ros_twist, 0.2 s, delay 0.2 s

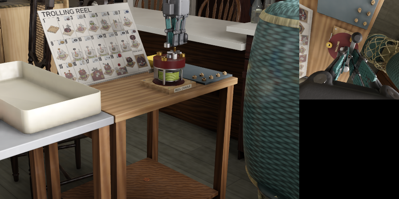R 565 -96 175, 1 -1 -100, -100 4 -1, 13. Camera -363 1101 473, 62 -71 -33, -75 -66 1

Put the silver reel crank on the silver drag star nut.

twist: {linear: {x: -0.006, y: 0.005, z: -0.005}, angular: {x: 0.00, y: 0.00, z: 0.00}}
gripper: {position: 0.007}
